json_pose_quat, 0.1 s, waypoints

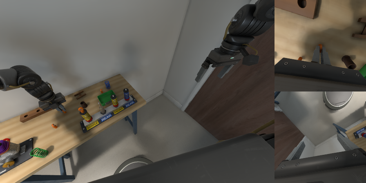R 375 -416 304, 0 0 -100, 0 100 0, 110. L 557 382 34, 0 0 -100, 43 -90 0, 7. Base. Camera 126 -18 584, 64 -16 -75, -23 -97 0
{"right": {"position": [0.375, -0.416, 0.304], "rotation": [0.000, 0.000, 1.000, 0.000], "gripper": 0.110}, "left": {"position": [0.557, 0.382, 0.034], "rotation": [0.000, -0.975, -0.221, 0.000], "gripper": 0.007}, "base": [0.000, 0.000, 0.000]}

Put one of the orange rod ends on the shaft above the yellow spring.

{"left": {"position": [0.555, 0.372, 0.060], "gripper": 0.000}, "base": [0.000, 0.000, 0.001]}
